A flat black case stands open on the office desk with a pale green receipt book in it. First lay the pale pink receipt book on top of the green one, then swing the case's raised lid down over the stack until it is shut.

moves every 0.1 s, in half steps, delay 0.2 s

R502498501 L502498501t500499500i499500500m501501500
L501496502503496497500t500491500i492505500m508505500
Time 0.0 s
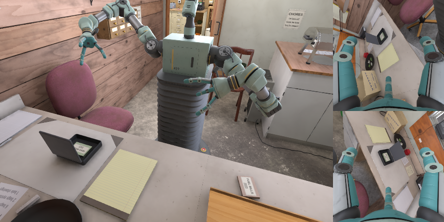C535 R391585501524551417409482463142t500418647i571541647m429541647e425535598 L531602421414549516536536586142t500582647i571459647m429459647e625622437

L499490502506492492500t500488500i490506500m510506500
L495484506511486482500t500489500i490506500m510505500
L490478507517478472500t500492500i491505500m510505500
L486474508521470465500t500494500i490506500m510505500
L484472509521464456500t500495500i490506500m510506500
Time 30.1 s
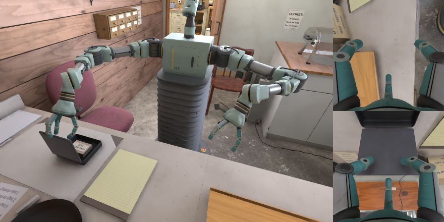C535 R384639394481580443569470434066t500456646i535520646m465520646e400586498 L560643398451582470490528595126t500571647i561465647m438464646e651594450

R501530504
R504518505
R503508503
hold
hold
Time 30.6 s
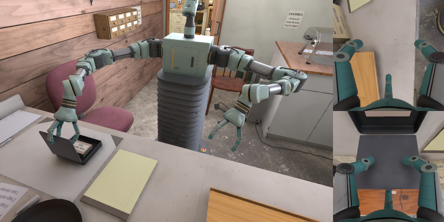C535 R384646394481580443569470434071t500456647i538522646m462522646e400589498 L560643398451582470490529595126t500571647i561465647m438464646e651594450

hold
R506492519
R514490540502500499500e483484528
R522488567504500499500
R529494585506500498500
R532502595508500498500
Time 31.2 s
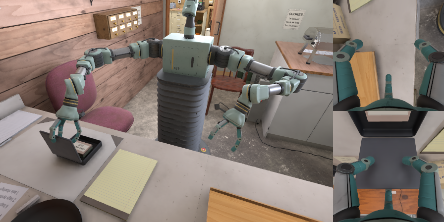C535 R387645402481581444569471433072t500456647i538522646m462522646e397587503 L560643398451582470490528595126t500571647i561465647m438464646e651595450

R533514599510500497500
R532530595511500495500
R530542589513500494500
R528558581513500494500
R526566574513500496500
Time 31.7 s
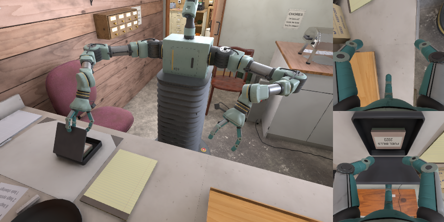C535 R393650421483585450568473431072t500456647i538522646m462522646e391587519 L560643398451582470490529595126t500571647i561465647m438464646e651595450

R522570560512500497500
R518570547508500498500
R512562532506500498500
R508550521
R504536513
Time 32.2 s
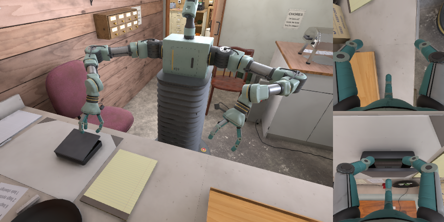C535 R398666434484589457567477429072t500456647i538522646m462522646e390592525 L560643398451582470490529595126t500571647i561465647m438464646e651595450

R505528509
R502520506
R501518504e502502493
R501516502
R501520502
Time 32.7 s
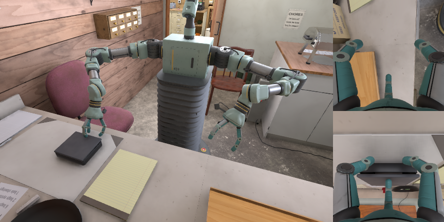C535 R398672436484589457567477429073t500456647i538522646m461523646e390595525 L560643399451582470490529595126t500571647i561465647m438464646e651595450

R501522502
R501522502m502499501
Rm504498501
R499518502m506497502
Rm508495502
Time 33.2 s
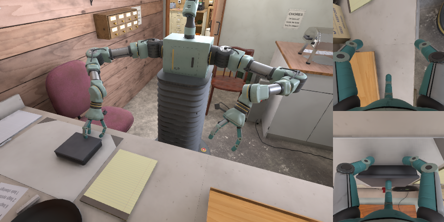C535 R399674436484588455567476430076t500456647i538522646m456525646e390596525 L560643399451582470490529595126t500571647i561465647m438464646e651595450

Rm510495501
Rm512493501
R499512504m513493501
R499494504m514492500
R500470506506500498500t500494500i506503500m510495500
R501438510502500499500t500486500i513508500m501499501
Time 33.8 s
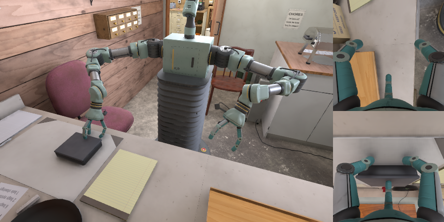C535 R398674435484588455567476430076t500456647i538522646m456525647e390596525 L560643398451582470490529595126t500571647i561465647m438464646e651595450

R506410519496500501500t500485500i513508500m492505500
R512396534492500502500m486508500
R518400549490500503500m489506499
R521414556490500503500
R521426556492500502500
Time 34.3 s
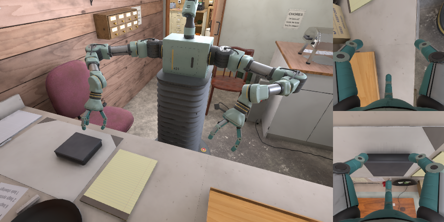C535 R401654442483586451568474431101t500440647i551530646m450529647e388589534 L560643399451582470490529595126t500571647i561465647m438464646e651595450

R515444545
R512460532498500501500
R505476517
hold
R501496504
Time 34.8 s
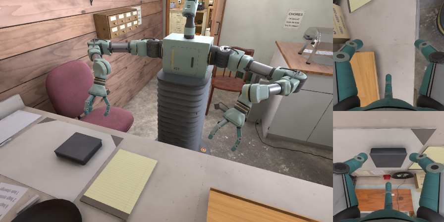C535 R403644450482584449568473432103t500440647i551530646m449530647e387586545 L560643398451582470490529595126t500571647i561465647m438464646e651595450

hold
hold
hold
hold
hold
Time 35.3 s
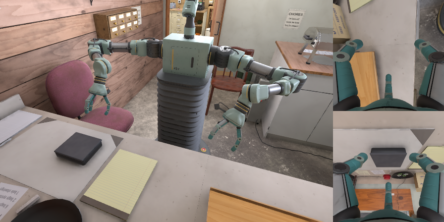C535 R403644450482584449568473432103t500440647i551530646m449530647e387586545 L560643398451582470490529595126t500571647i561465647m438464646e651595450

hold
hold
hold
hold
hold
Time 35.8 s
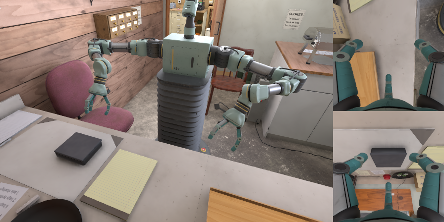C535 R403644450482584449568473432103t500440647i551530646m449530647e387586545 L560643398451582470490529595126t500571647i561465647m438464646e651595450

done
